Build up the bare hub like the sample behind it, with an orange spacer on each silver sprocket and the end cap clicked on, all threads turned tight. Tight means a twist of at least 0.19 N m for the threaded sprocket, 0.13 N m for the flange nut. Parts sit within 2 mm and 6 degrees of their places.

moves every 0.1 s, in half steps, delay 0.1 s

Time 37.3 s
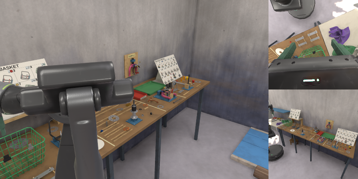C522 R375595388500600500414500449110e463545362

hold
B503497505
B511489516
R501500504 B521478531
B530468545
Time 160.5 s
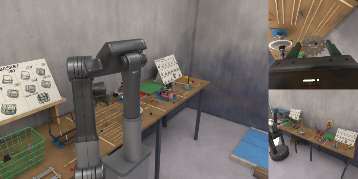C522 R448643557495572569401485508078e448550440

R543488519500458434500
R543488519498460435500
R543486521495460434500
R543488521493458434500
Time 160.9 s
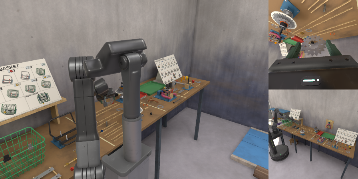C522 R457641562509572569409534476078e449551444

R543488521492460435500
R543488521489460434500
R544490522486460433500
R545492524483462436500
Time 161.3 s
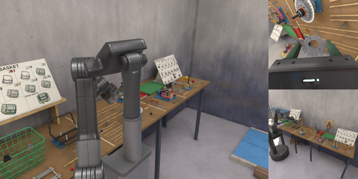C522 R467639567524569568448568449078e450553449

R545492524481462437500
R545492524479462435500
R547494526478464433500
R548496527476464434500
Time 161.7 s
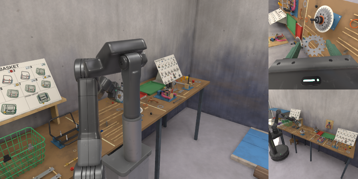C522 R477638573537565567502571430078e452557455

R551500529473466435500
R551504530471466436500
R555510534469468437500
R555520534468470439500
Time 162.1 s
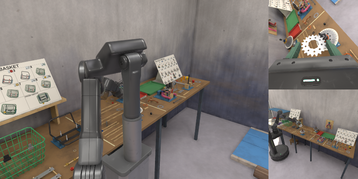C522 R488639580550557565551541425078e455562464

R552532532469474443500
R538542523477482459500
R520550510487490477500
R507550502496494489500
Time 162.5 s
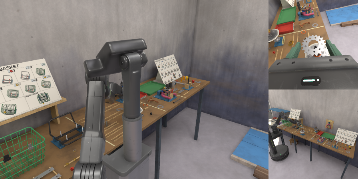C522 R498647587559550563571504430078e459569474

R501552497
R499550498
R499544498
R499526496
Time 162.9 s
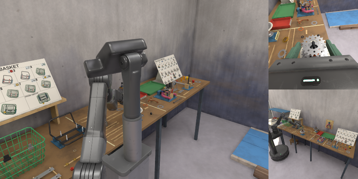C522 R498658587559549564573501432078e460574479

hold
hold
hold
hold
hold
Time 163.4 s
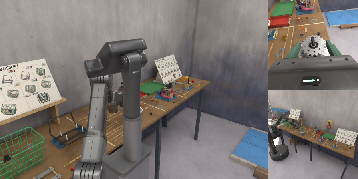C522 R498661587559549564573501432078e460574480

R501500497
R502504499
R502506499
R499508498
R499508496
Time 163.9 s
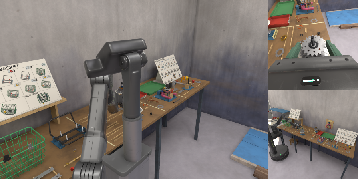C522 R499662587559549564573501431078e461575480

R499510498
R501510497
R499508498
R499508498
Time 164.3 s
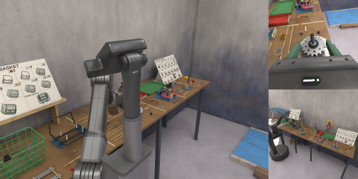C522 R499665587559549564573501431078e461576481

R499508498
R501508497
R501508497
R501508497
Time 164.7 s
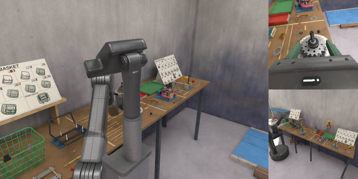C522 R499667587559549564573501432078e462577482

R501508497
R501506497500502500500
hold
hold
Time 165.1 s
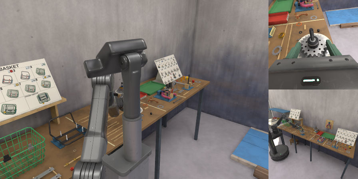C522 R499669587560549563572501431078e462578483

hold
hold
R499498498500500500510
R499498498500500500509
hold
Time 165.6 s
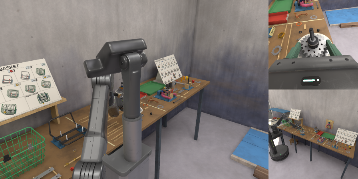C522 R499669587560550563572501431088e462578483

hold
R499486498
R501462497
R501436497
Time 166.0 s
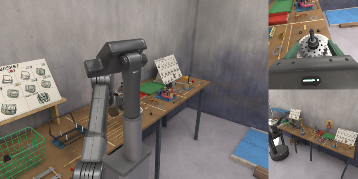C522 R499665587560550563572501431087e461576482

R499418498
R497418497499504504500
R495432493495512517500
R485454488489520527500
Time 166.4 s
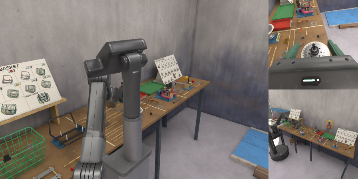C522 R499649587559554560569504428087e458570475

R469476484484524533500
R464492483487522528500
R479498488493512515500
hold
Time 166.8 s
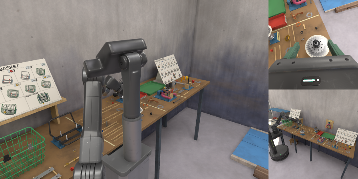C522 R493646584555569547558509419087e453569474

R501498497
hold
B500499500
B500496500
B500492500
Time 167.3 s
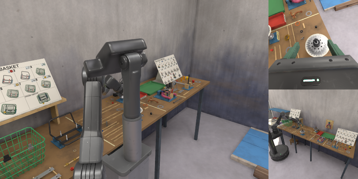C522 R493646584555570547558509419087e453569474

B500488500
B500484500
B500479500
B500475500
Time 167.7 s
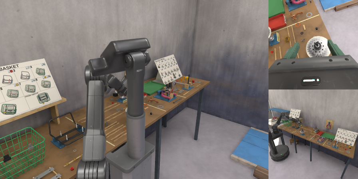C522 R497646589555569547558509419087e457569480

B500471500
B500468500
B500464500
B500460500
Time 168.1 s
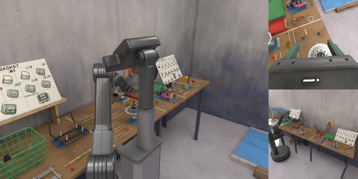C522 R505646599555570547558509419087e467569490

B499456500
B499453500
B500450501
B500446501
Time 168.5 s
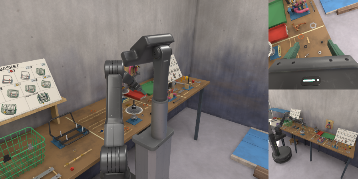C522 R518646614555570547558509419087e480569506

B500443500
B500441500
B500439500
B499436500
